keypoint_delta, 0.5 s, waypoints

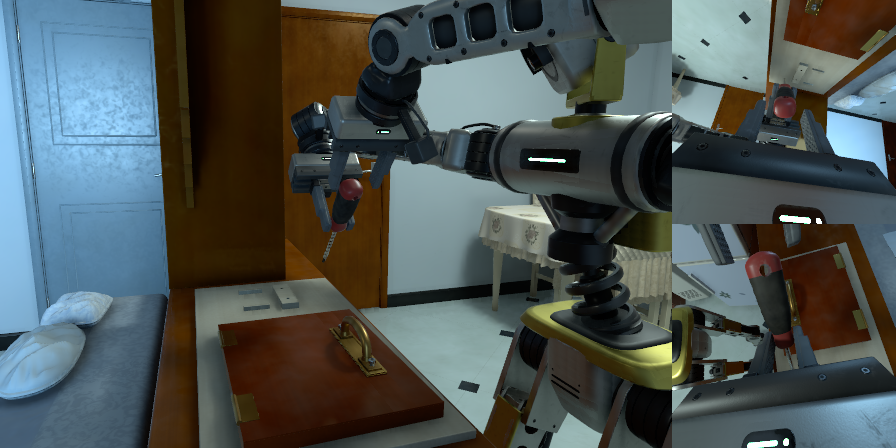R 3 121 704, 22 73 -64, -95 0 -32, 26. L 27 49 636, -21 73 65, -95 0 -31, 50. Base. Camera 298, 0 17 98, 100 0 0

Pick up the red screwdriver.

R499500501476500491526500507 L487540536500500500500500500 B500500500
